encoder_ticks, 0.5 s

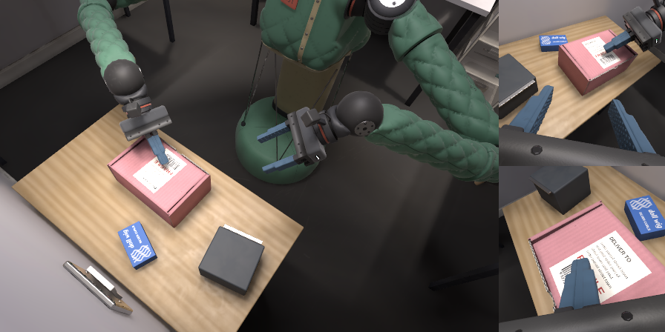R joints 74 41 -71 107 -96 51 -6, 816 1 117, 30 71 -64, 92 -38 0, 0. L joints 56 64 -41 128 -101 58 11, 704 223 219, 55 -60 -58, -73 -68 1, 70. Torso joints 528. Base. Camera 1054 368 788, -45 -23 -86, -57 82 8
2888,2512,1236,3261,961,2623,1979,0,2680,2773,1585,3504,900,2714,2177,70,528,0,0,2048

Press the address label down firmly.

2872,2524,1231,3292,937,2613,2001,0,2678,2775,1586,3503,902,2710,2167,70,528,0,0,2048
